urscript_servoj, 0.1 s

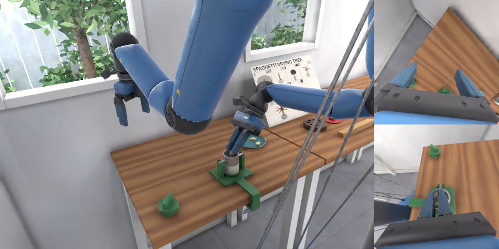R joints -4 -17 106 46 -85 93, 332 -40 108, 3 72 -69, 100 -4 0, 14. L joints -5 22 95 1 -111 -158, 573 171 231, 10 -2 -99, 28 -96 5, 94. Torso joints 768. Camera -106 493 532, 71 -56 -43, -65 -76 -7
servoj([-0.0625, -0.2964, 1.8555, 0.8010, -1.4907, 1.6308]) # right
rq_move(218) # right
servoj([-0.0832, 0.3890, 1.6587, 0.0168, -1.9418, -2.7657]) # left
rq_move(0) # left
set_torso([0.768])

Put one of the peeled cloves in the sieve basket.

servoj([-0.0623, -0.2948, 1.8499, 0.8012, -1.4884, 1.6281]) # right
rq_move(201) # right
